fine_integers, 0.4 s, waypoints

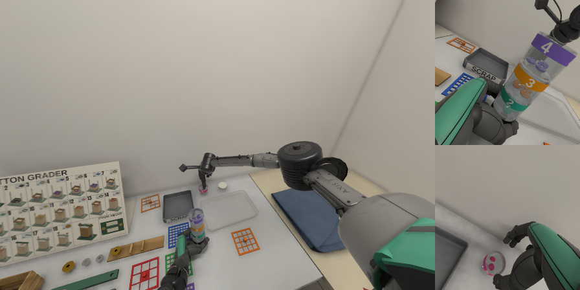R 656 -196 79, 0 -1 -100, 98 -19 0, 59, tips 15 10 124, 24 83 125, 7 84 125, -10 41 66, -22 39 59. L 416 -115 45, 30 -86 -40, -94 -33 0, 25, tips 15 -24 123, 24 -62 124, 7 -66 124, -11 -44 56, -22 -42 51. Base. Camera 105 -36 616, 80 -35 -48, -39 -92 2
65624,-19643,7921,24229,19938,-92,5853,1475,988,12403,2414,8312,12542,674,8372,12521,-957,4072,6580,-2156,3890,5935,41626,-11506,4514,17975,-12723,11758,2468,1533,-2422,12315,2371,-6163,12386,668,-6618,12416,-1057,-4385,5558,-2212,-4212,5090,0,0,0

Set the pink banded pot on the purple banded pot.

65864,-19266,3770,24233,19927,-72,5895,1480,959,12404,2410,8251,12543,672,8388,12524,-957,4070,6589,-2139,3891,5942,41633,-11484,4414,17966,-12642,11736,1051,1532,-5394,11306,2232,-5353,12095,550,-4917,11595,-1022,-4258,5563,-2138,-4136,5184,4,-1,0
